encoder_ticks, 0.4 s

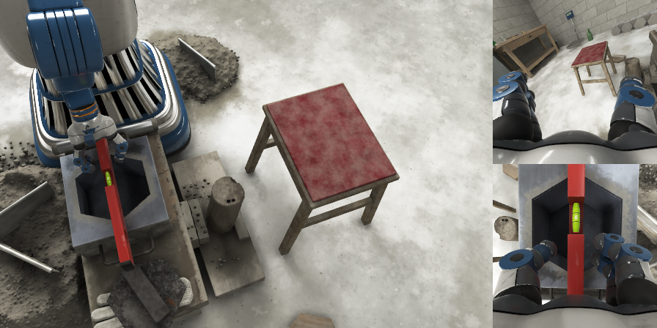R joints 86 69 -11 132 -8 -74 104, 0 -450 154, 3 -53 -85, -100 3 -5, 47, tips 0 -36 116, 15 33 117, -15 35 117. L joints 70 83 30 107 44 40 -104, 388 108 282, 42 -90 -7, -86 -38 -35, 115, tips 0 72 116, 15 -71 117, -15 -71 117. Torso joints 12. Camera 139 -1022 1069, 19 44 -88, 95 -32 4
3025,2836,1926,3553,1958,1204,3226,47,0,-36,116,15,33,117,-15,35,117,2840,2992,2385,3269,2553,2503,868,115,0,72,116,15,-71,117,-15,-71,117,12

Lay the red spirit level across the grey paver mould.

3021,2696,1906,3688,1930,1208,3220,103,0,-66,116,15,62,117,-15,63,117,2840,2992,2385,3269,2553,2503,868,115,0,72,116,15,-71,117,-15,-71,117,12
